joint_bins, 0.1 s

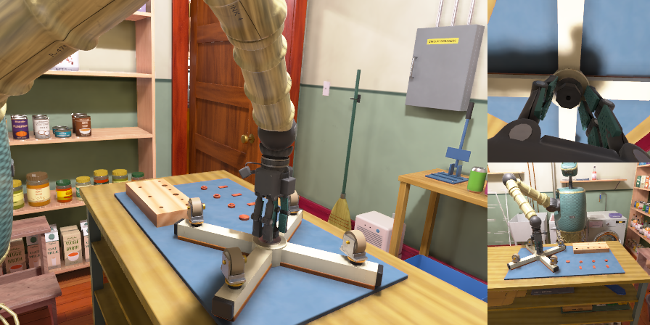R joints 136 39 25 110 -62 -53 -68, 698 -307 94, 0 0 -100, 95 32 0, 50. Torso joints 642. Base. Camera 205 -921 449, 54 81 -25, 84 -54 5

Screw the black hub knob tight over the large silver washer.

125 131 133 128 124 124 88 114 128 128 128 128
